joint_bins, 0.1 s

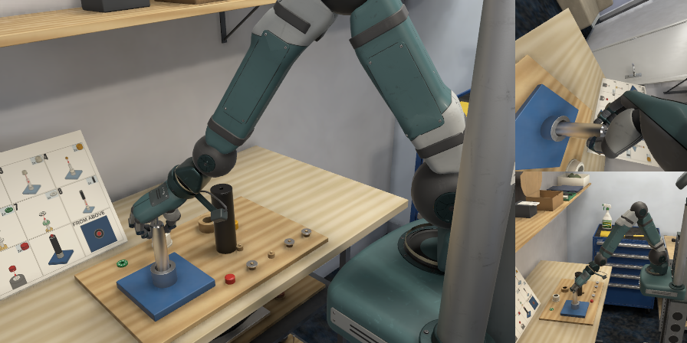R joints -30 22 126 -15 -46, 525 257 157, 49 -22 -84, 41 91 0, 20, tips 16 27 124, 21 63 126, 5 61 125. Torso joints 655. Base. Camera -250 625 665, 70 -57 -43, -65 -76 -5

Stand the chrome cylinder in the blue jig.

128 128 128 128 128 15 128 120 131 128 134 130 128 130 130 128 128 128 128
